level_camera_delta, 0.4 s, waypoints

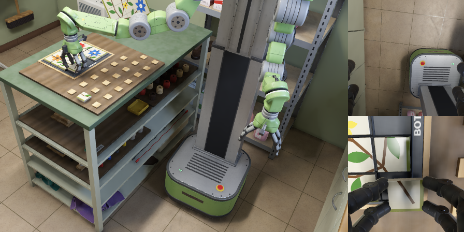R -395 980 1431, 0 100 0, 84 0 -54, 41, tips 18 -29 146, 18 28 146, -18 29 146, -18 -29 146. L 425 984 995, 0 100 0, -89 0 46, 126, tips 18 74 147, 18 -74 147, -18 -74 147, -18 74 147. Base. Camera 1034, 5 66 75, 100 -8 0

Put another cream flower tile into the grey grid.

R500515501500501502485t500508498i500489497m500489497r500512497 B500500500
